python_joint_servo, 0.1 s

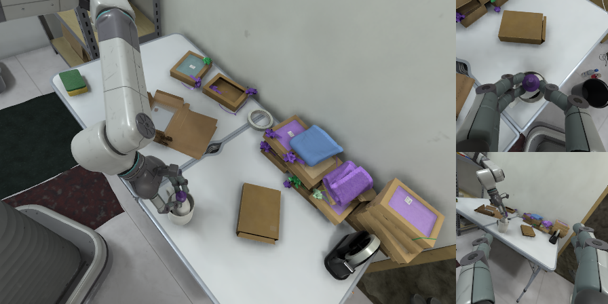R joints 35 10 6 98 94 -93 11, 619 -126 1009, 8 99 -7, 91 -5 41, 126, tips 0 -75 146, 12 74 147, -12 74 147. L joints 68 78 -76 129 -141 70 -14, 495 323 840, 57 16 -81, 26 -97 -2, 18, tips 0 17 145, 12 -19 147, -12 -17 146. Torso joints 218. Camera 596 117 1437, -5 54 -84, 92 36 17
right.servo_j([0.618, 0.170, 0.101, 1.711, 1.649, -1.619, 0.185])
right.gripper.move(0.126)
right.move_thumb(0.000, -0.075, 0.146)
right.move_index(0.012, 0.074, 0.147)
right.move_middle(-0.012, 0.074, 0.147)
left.servo_j([1.190, 1.357, -1.329, 2.259, -2.466, 1.227, -0.249])
left.gripper.move(0.018)
left.move_thumb(0.000, 0.017, 0.145)
left.move_index(0.012, -0.019, 0.147)
left.move_middle(-0.012, -0.017, 0.146)
torso.move(0.218)

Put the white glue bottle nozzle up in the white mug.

right.servo_j([0.617, 0.170, 0.101, 1.713, 1.649, -1.619, 0.186])
left.servo_j([1.189, 1.359, -1.330, 2.259, -2.464, 1.223, -0.250])
left.gripper.move(0.004)
left.move_thumb(0.000, 0.014, 0.143)
left.move_index(0.012, -0.016, 0.146)
left.move_middle(-0.012, -0.015, 0.145)
